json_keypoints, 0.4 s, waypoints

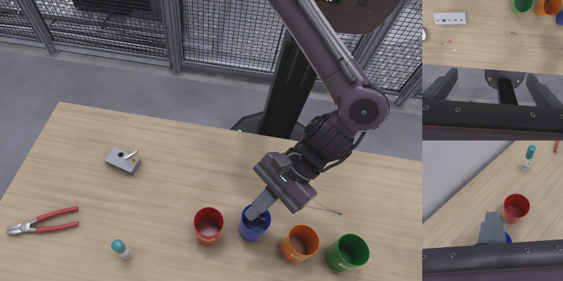R 658 -142 201, 50 -47 -73, -68 -73 0, 0. L 498 201 409, 0 0 -100, 0 -100 0, 110. Camera 865 -199 782, -52 -8 -85, -18 98 2
{"right": {"points": [598.2, -85.6, 288.2, 664.7, -134.5, 200.5, 651.0, -149.1, 200.5]}, "left": {"points": [498.4, 201.0, 528.8, 498.1, 136.0, 408.8, 498.0, 266.0, 408.8]}}

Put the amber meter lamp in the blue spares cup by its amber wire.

{"right": {"points": [592.5, -95.3, 263.0, 659.2, -143.9, 175.3, 645.0, -159.0, 175.4]}, "left": {"points": [498.3, 200.5, 528.9, 498.0, 135.7, 408.8, 497.7, 265.7, 409.1]}}
